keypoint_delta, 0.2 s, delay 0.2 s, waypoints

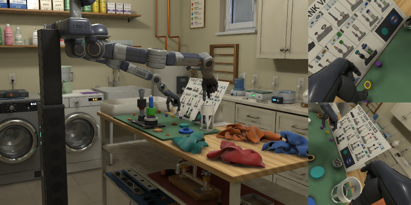R 290 254 1880, -2 100 0, 38 0 92, 64, tips 15 -7 124, 15 100 125, 6 43 74, -10 40 66, -21 39 60. L 129 389 2264, 0 100 0, -99 0 -12, 25, tips 15 -19 124, 15 -74 125, 6 -43 74, -10 -41 66, -21 -39 59. Base. Camera 451, 0 15 99, 100 0 0

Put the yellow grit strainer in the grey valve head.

R503513499503501503499500495t500500500i500500500m500500500r500500500l499500499 L499499499504500502495500501t500500500i500500500m500500500r500500500l500500500 B500500500
